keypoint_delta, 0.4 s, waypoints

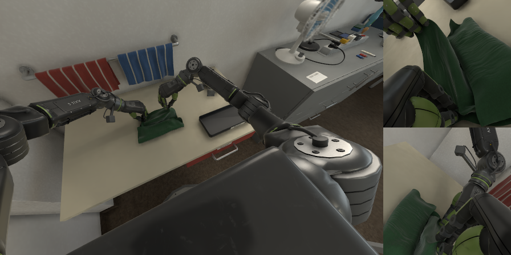R -124 470 419, -28 95 -13, -86 -31 -40, 0, tips 14 35 123, 22 46 124, 4 46 125, -13 47 121, -28 49 109. L -258 552 401, 3 100 2, -90 4 -42, 0, tips 15 -39 125, 20 -51 126, 4 -48 126, -12 -48 122, -27 -49 109. Base. Head -26 57. Camera 1348, 0 84 54, 100 0 0

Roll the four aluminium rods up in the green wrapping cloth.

R500500500500500500500500500t503518494i498489495m501494497r500500500l500500500 L482484493520499510520496510t502476490i500512495m501506497r500500500l500500500 B500500500
